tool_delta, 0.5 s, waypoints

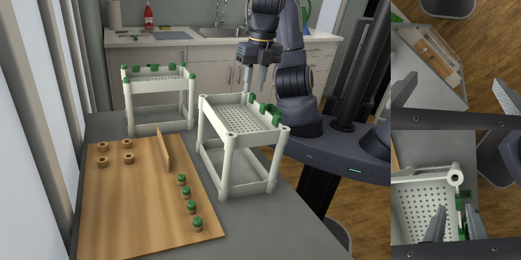R 175 271 692, 0 100 -1, 96 0 27, 28. L 466 214 457, 0 100 0, 88 0 -48, 110. Base. Camera 506, 2 52 85, 100 -4 0

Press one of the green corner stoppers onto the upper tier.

R419317505499500508500 L499500500 B500500500
